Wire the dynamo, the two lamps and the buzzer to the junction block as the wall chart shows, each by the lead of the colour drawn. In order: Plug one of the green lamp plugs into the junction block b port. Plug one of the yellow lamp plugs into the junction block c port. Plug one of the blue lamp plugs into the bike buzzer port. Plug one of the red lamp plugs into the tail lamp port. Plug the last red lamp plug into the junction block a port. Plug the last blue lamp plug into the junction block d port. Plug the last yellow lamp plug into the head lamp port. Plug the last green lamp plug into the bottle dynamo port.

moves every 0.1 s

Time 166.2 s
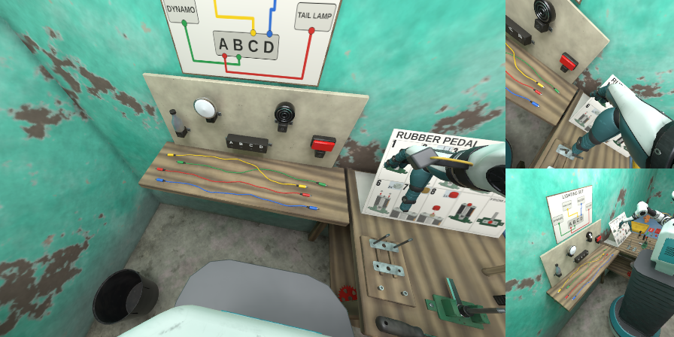C553 R586595309500600500518500598096t515488623i521606624m504606625r487607622l472604602e628576228 E510550

R498498501
E502492
E506476
E509462
E509463
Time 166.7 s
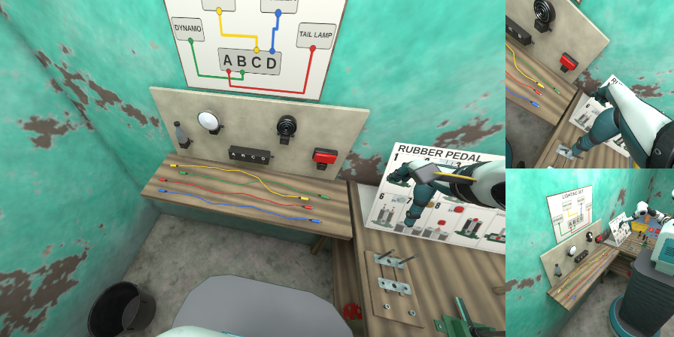C548 R588596307500600500520500598096t515488623i521606624m504606625r487607622l472604602e628578225 E511546

hold
hold
hold
hold
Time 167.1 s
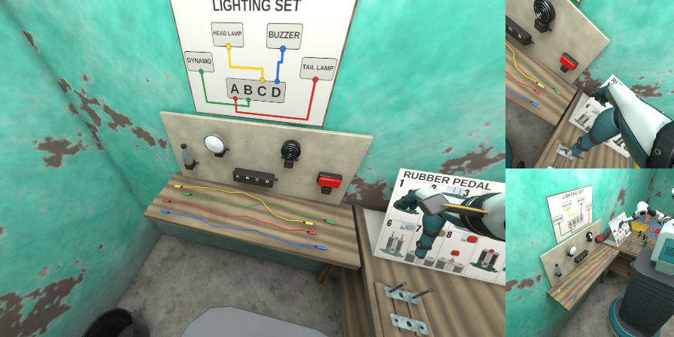C543 R589598305500600500522500598096t515488623i521606624m504606625r487607622l472604602e628579222 E513541

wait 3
Rm500499500
Ri498500500m500485500r500492501l500499501
Ri496500500m500453485r500462496l502480507
Ri495500500m501446465r502438471l505448498
Rm502460454r503448450l507439471
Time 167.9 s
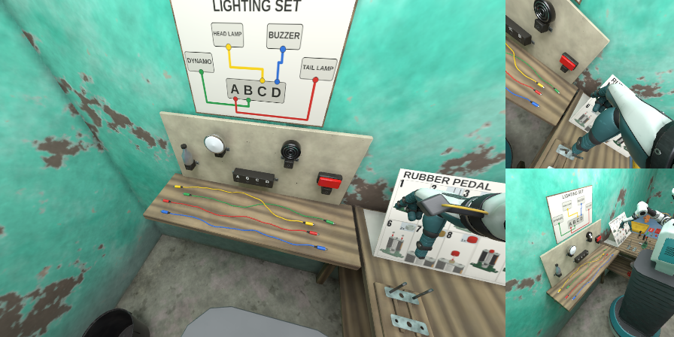C543 R589598305500600500522500598080t515488623i517606624m504560609r487564614l474578609e628579222 E513541

Ri498500500m502484466r503476452l505461452
Rl502488465
Rl500501484
Rm500500498
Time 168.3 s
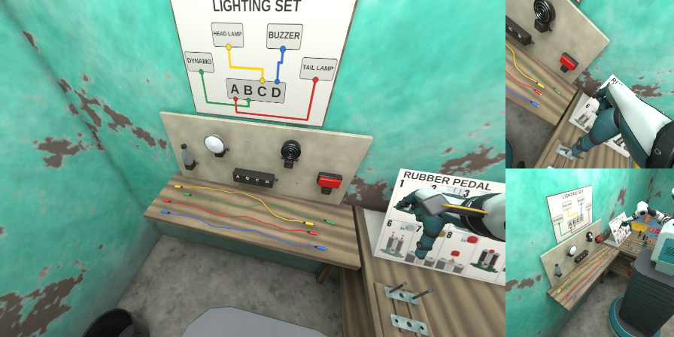C543 R589598305500600500522500598072t515488623i515605624m506544575r490540567l479538563e628579222 E513541

Rm500500499l500501497 B498503504
B493510515
B485520530
B478529545
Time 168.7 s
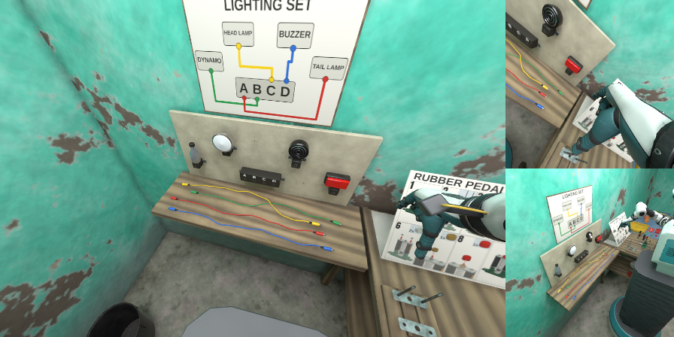C543 R588599304499600500522500598072t515488623i515606624m506544574r490540566l478539560e625580222 E513541

B472536556
B469539561
B468541564
B470539561
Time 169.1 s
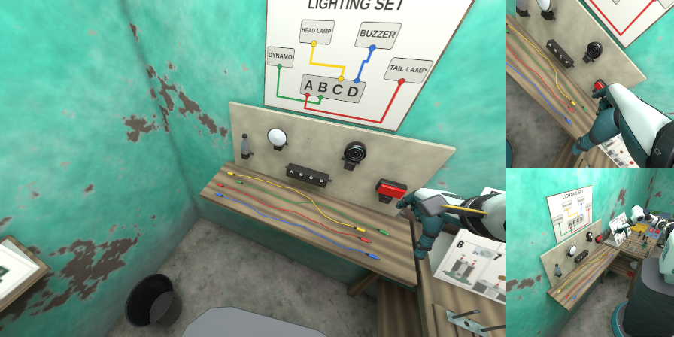C543 R589598304500600500522500598072t515488623i515606624m506544574r490540566l478539560e628579222 E513541

B474534553
B479526542
B487517527
B494508512
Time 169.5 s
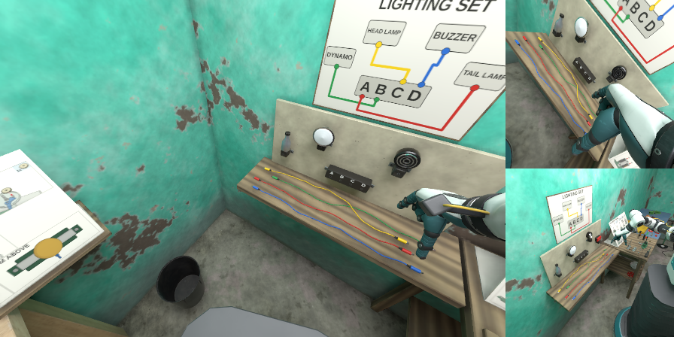C543 R590598305500600500522500598072t515488623i515606624m506544574r490540566l478539560e630578222 E513541

hold
hold
hold
hold
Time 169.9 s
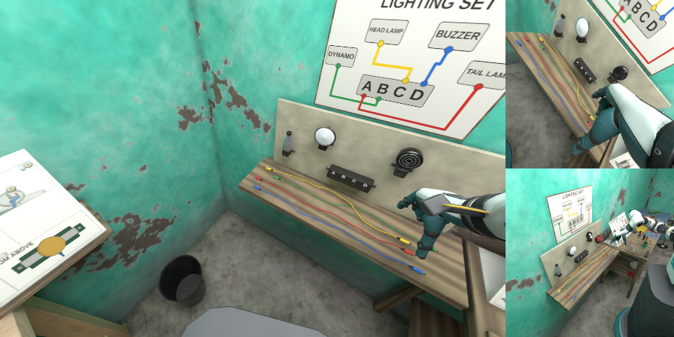C543 R589598305499600500522500598072t515488623i515606624m506544574r490540566l478539560e627579222 E513541

hold
hold
hold
hold
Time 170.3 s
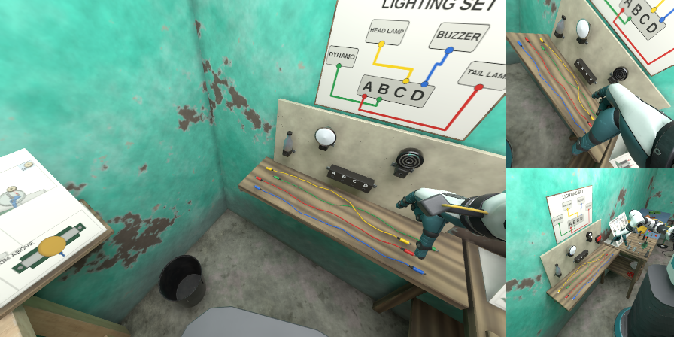C543 R589598305500600500522500598072t515488623i515606624m506544574r490540566l478539560e628579222 E513541

hold
R497498501
R494498503501500502500
R492498505502500505500
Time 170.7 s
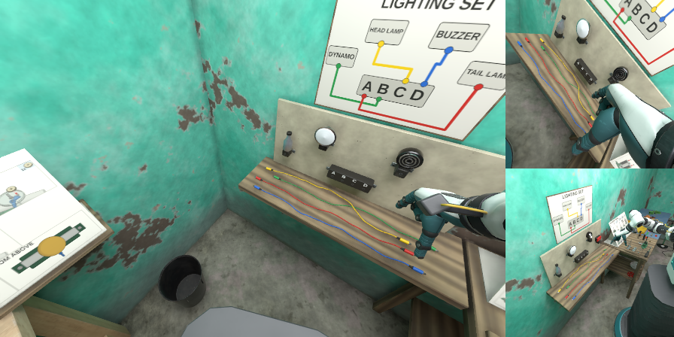C543 R588598305499600501522500598072t515488623i515606624m506544574r490540566l478539560e627580223 E513541

R489499506503500507500
R486499508503501509500
R483498510504501512500
R480496512505501515500
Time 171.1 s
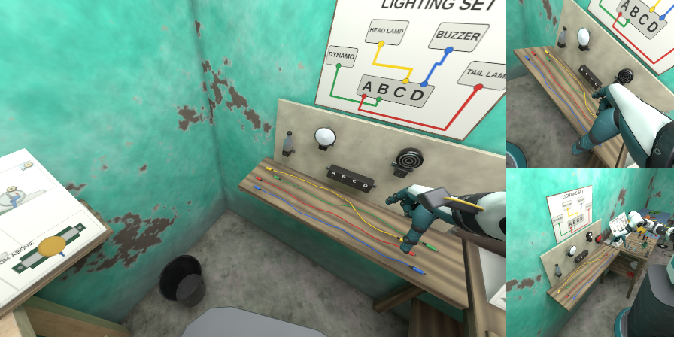C543 R583598308485599505523498597072t515488623i515606624m506544574r490540566l478539560e627582223 E513541

R478495512505502518500
R475494513506503520500
R474491515506503523500
R474488516506504526500
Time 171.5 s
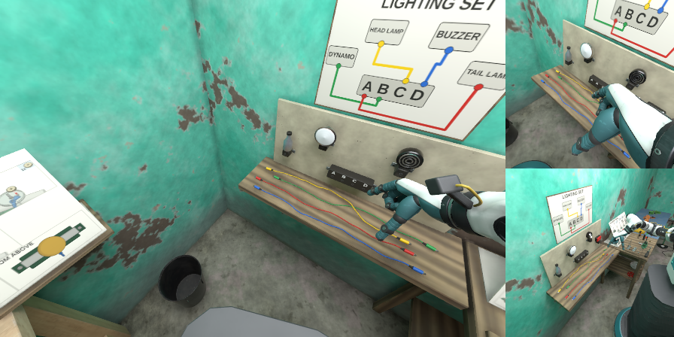C543 R573595314458590514527498596072t515488623i515606624m506544574r490540566l478539560e625587224 E513541

R476485516506505528500
R477482516506506531500
R479478517506507534500
R483475518505507536500
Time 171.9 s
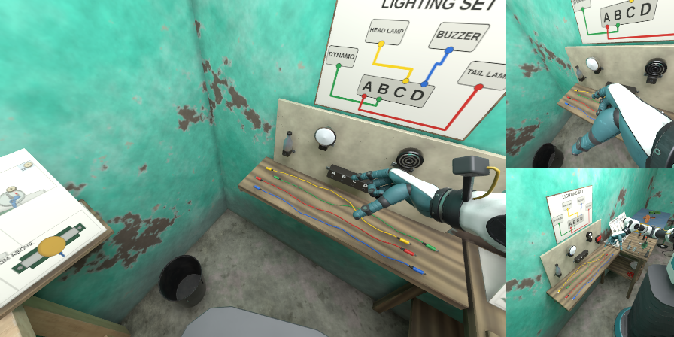C543 R562587321425561526535504594072t515488623i515606624m506544574r490540566l478539560e622593223 E513541

R490472518505508538500
R497470518504510541500
R506471517503511542500
R515471517503511544500
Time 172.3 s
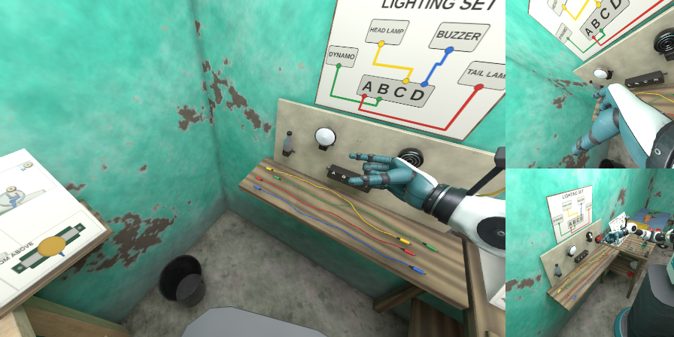C543 R561574329409510539540521589072t515488623i515606624m506544574r490540566l478539560e618601223 E513541

R525474516503512546500
R534479515503513547500
R543486513502514549500
R547491508502513553500
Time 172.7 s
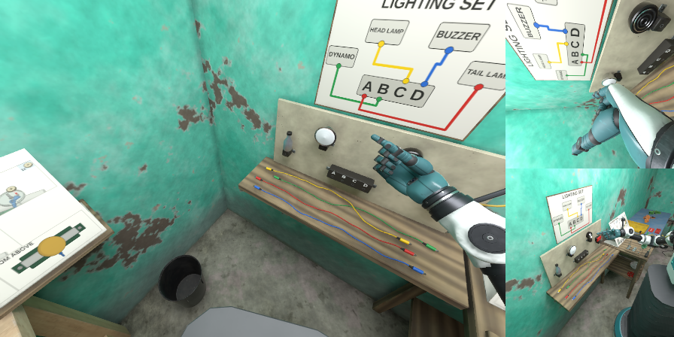C543 R573563335426457552536541584072t515488623i515606624m506544574r490540566l478539560e612610220 E513541

R544494501502510555500
R535496495503505554500
R528498491505502552500
R525502489506500551500e478519495
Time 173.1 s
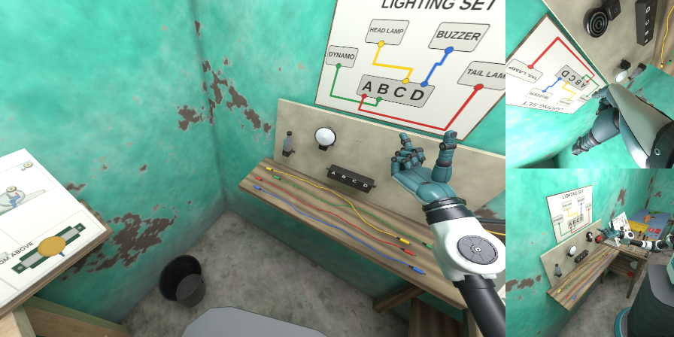C543 R596560335492417555500555583072t515488623i515606624m506544574r490540566l478539560e603618217 E513541

R524506488507499550500e481516495
R524510488508499549500e480515496
R523516487509499548500
R521519487511500547500
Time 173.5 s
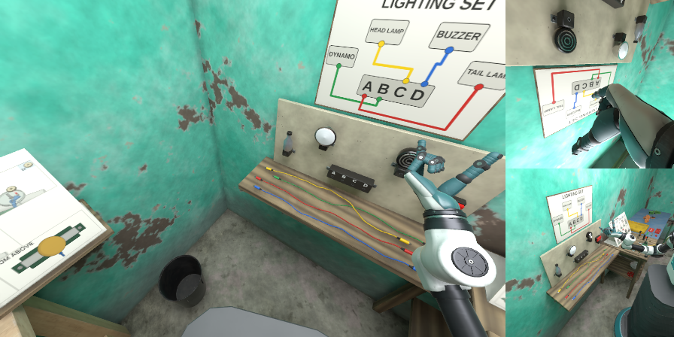C543 R609566329550427547465532588072t515488623i515606624m506544574r490540566l478539560e596624215 E513541

R520523486512501546500
R520526486512502545500
R522530485512505544500
R526536485512509542500
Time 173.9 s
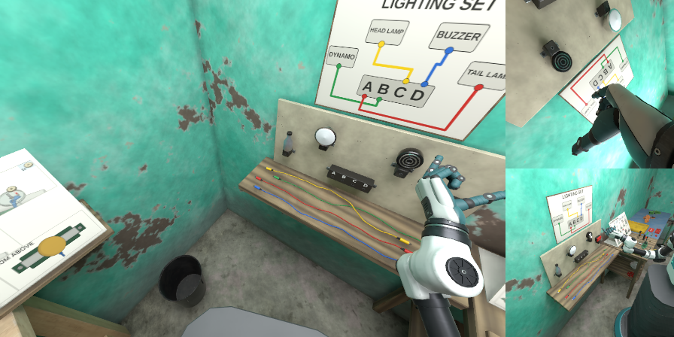C543 R621580322588468535460490591072t515488623i515606624m506544574r490540566l478539560e587630213 E513541

R528540484512512540500
R527543483512514537500
R522542483511515533500
R517541482510516530500
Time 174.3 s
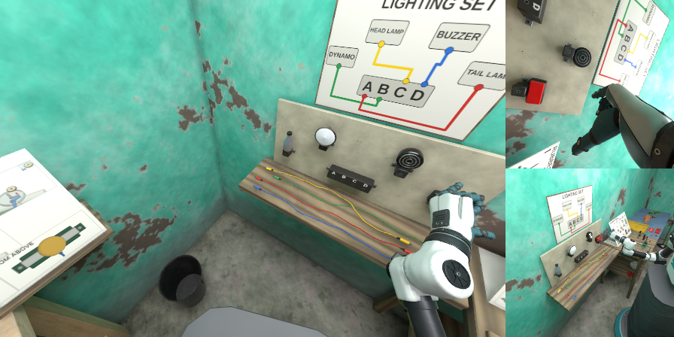C543 R632600314597516516492459591072t515488623i515606624m506544574r490540566l478539560e582632213 E513541

R513539482509516528500
R509536482509516525500
R506533483508515522500
R503530484507514519500
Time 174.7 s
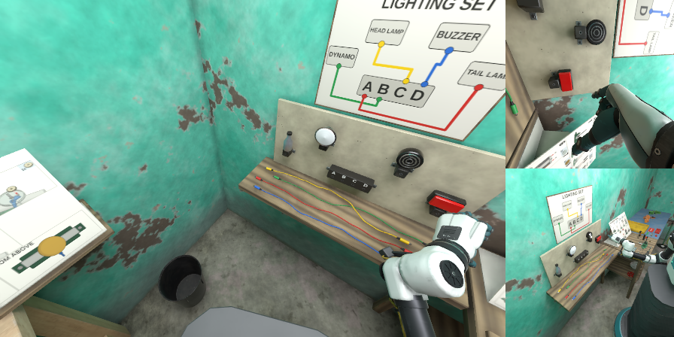C543 R637617306586550499529451582072t515488623i515606624m506544574r490540566l478539560e578634214 E513541

R501526486506514516500
R499523487505513514500
R498519489504511512500
R498516490504509510500
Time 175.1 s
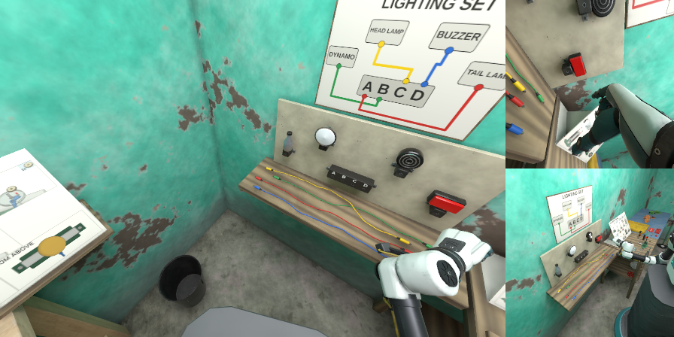C543 R636629300572568490553454571072t515488623i515606624m506544574r490540566l478539560e575635214 E513541

R498511492503507507500
R498508494502505505500
R498505497501504503500
R498502499
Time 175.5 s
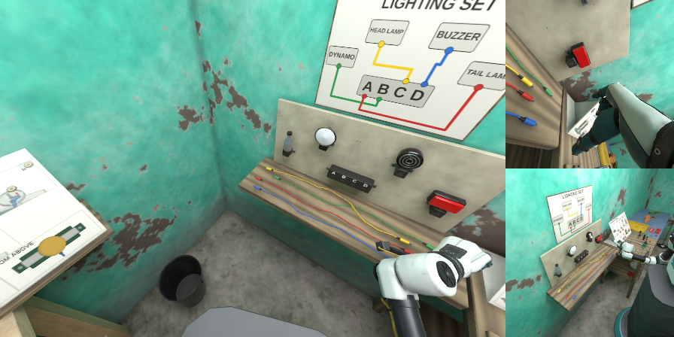C543 R636633297566574487562456565072t515488623i515606624m506544574r490540566l478539560e574635214 E513541

hold
hold
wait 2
R498497500
hold
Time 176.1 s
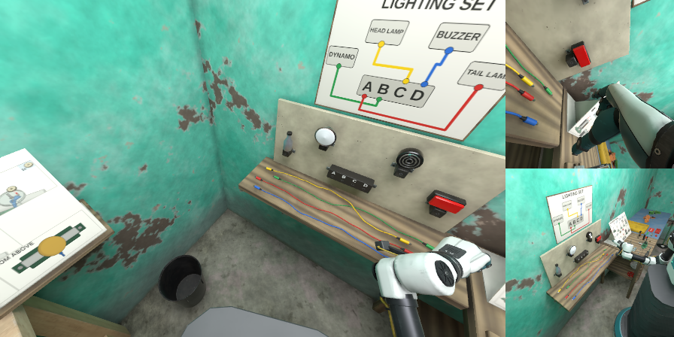C543 R635633297565574486563456564072t515488623i515606624m506544574r490540566l478539560e574635215 E513541

R498497501
hold
hold
hold
R502501503504500496500t500511502i500489502
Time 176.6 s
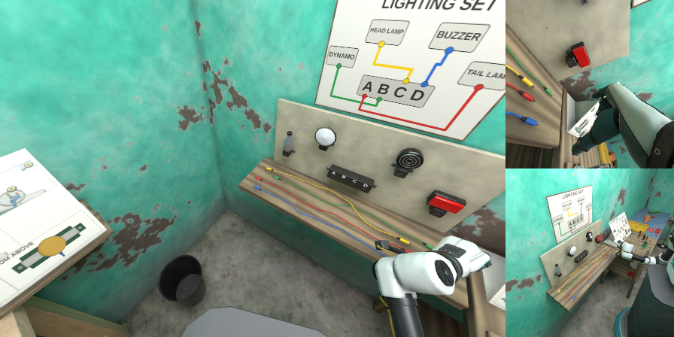C543 R635633297565574486563456564072t515488623i515606624m506544574r490540566l478539560e574635215 E513541

R505504507509500490500
R509509514515500484500t500512500i500487499
R513514522516500483500t500509496i500489492
R519520531508499491500t500509491i500488486
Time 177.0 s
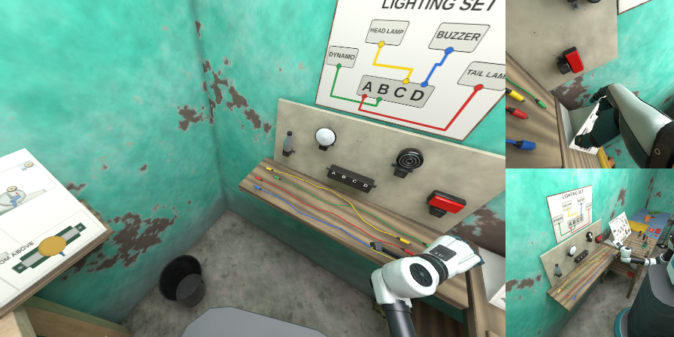C543 R640637303579562498553434554048t515503624i515588623m506544574r490540566l478539560e573636214 E513541

R523523536498499503500t501512484i501489485
R521520531489500514500t501511486i501490490
R515515522483500520500t501512491i501490496
R510512515480499523500t500511496i501490499
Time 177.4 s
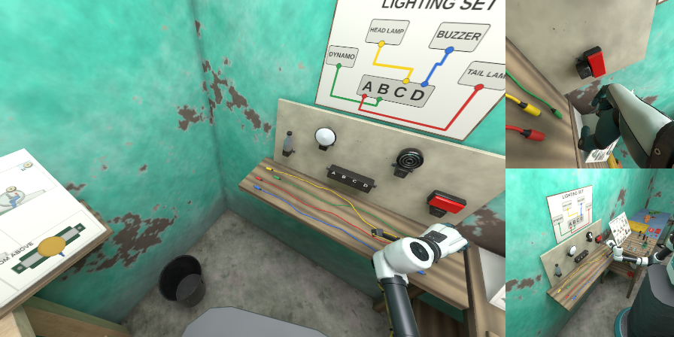C543 R648646315569572490562450561026t517518608i516573608m506544574r490540566l478539560e576635230 E513541

R507511511481499523500t501512499i501495500
R505510509482499521500i501495500
R504508507485499517500t500499499i501496498m500500499r500501499l501500499
R502509505490500511500t500497500i500497500m499500500l501500500
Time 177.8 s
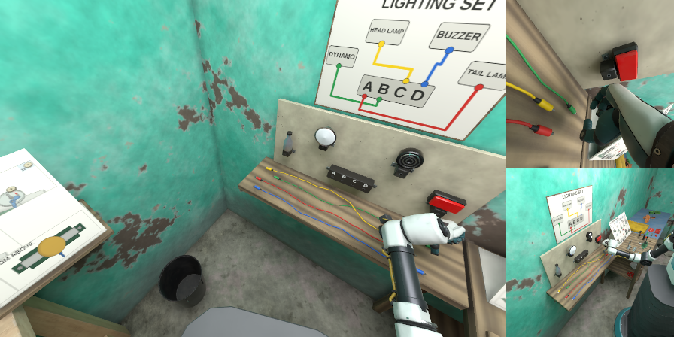C543 R650652318547583472570484570011t517529607i518566608m506544574r490540566l478539560e581630244 E513541

R501509503494500506500t500499500m500500501
R500506501498500503500t500503500m500500501
Rt500503499i500496499
Rt501510496i502490495m500500497r500500498l500500498
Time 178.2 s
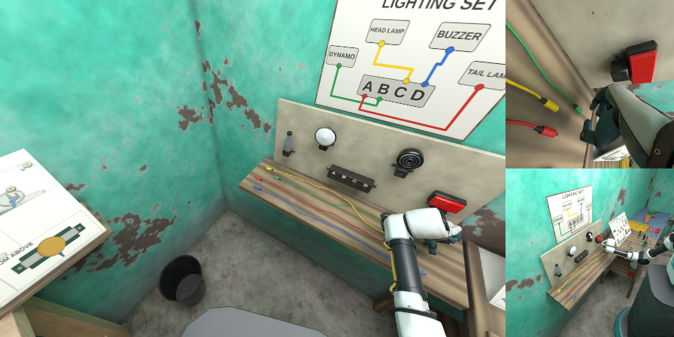C543 R651655319540585465571495570010t517528606i518564608m506544574r490541566l479539560e581629247 E513541

Rt500501500i500501500m500500499r500500501l500499500
R499499500m500500501
R501505503l500500501
R504512506500499500500
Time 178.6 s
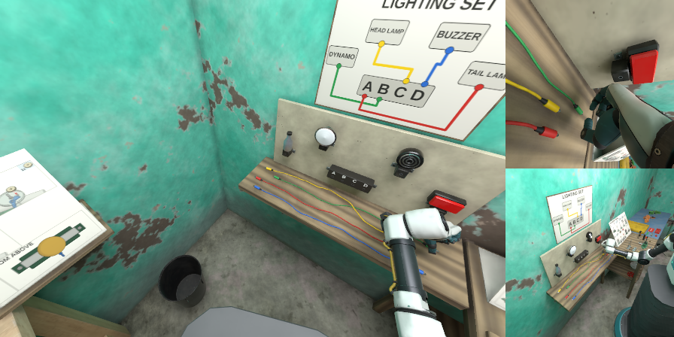C543 R651656319540585466571495570008t517530606i518564607m506543574r490540566l479539560e581629248 E513541

R504517506
R503519505
R501516503
R500511501
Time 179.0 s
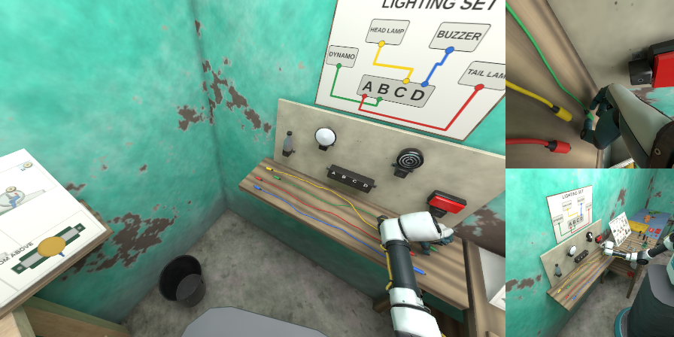C543 R653664322540585466570496571010t517529606i518564608m506543574r490541566l479539560e580628250 E513541

R499505500
Rt501500501
R499502499
hold
Rt501504501i500495500
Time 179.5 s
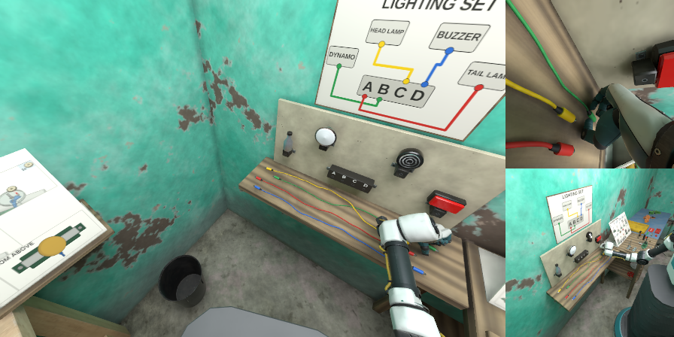C543 R654665323540585466570495571009t516530606i518564608m506543574r490541566l479539560e581628251 E513541

hold
hold
Rt501503500i500495500
hold
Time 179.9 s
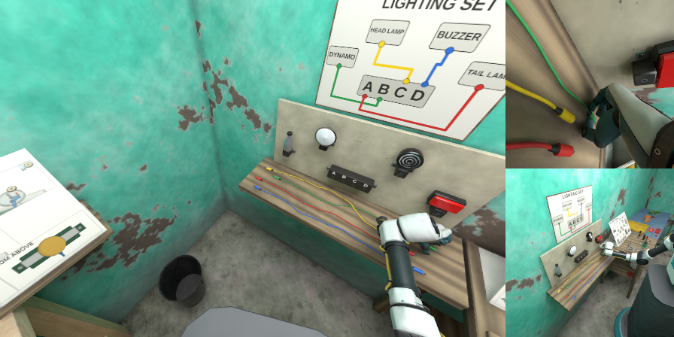C543 R654665323541585466570495571003t516534606i518560607m506543574r490541566l479539560e581628251 E513541

Ri500495500
Rt501498500i500499500
Rt501500499i500498499m500500499r500500499l500500499
Rt502503498i501496498m500500497r500500497l500500497
